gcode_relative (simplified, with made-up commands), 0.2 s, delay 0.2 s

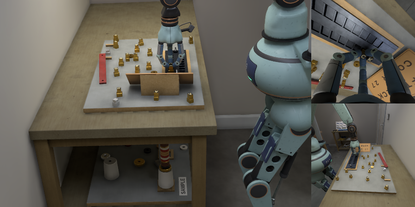R 393 45 54, 1 0 -100, -3 100 0, 11, tips 0 -13 146, 13 7 147, -12 6 147. Base. Camera 390 1538 722, 4 -87 -49, -100 -2 -4

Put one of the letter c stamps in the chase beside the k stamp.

G91 G1 X0.0 Y0.0 Z0.0 A0.0 B0.0 C0.0 S9.8
M100 (thumb) 0.0 -2.5 1.1
M100 (index) 6.9 2.2 2.9
M100 (middle) -7.0 2.1 3.0
